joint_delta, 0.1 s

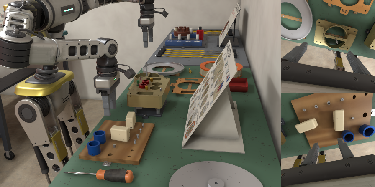R joints 72 64 -90 124 -105 82 -120, 346 -243 105, 0 0 -100, 2 -100 0, 52. L joints 109 77 -108 122 -86 88 -135, 355 323 213, 0 0 -100, 2 -100 0, 110. Torso joints 471. Base. Camera 693 -1163 529, -24 90 -36, 97 24 -4

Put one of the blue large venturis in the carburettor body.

R478587496505492463425502 B500500500
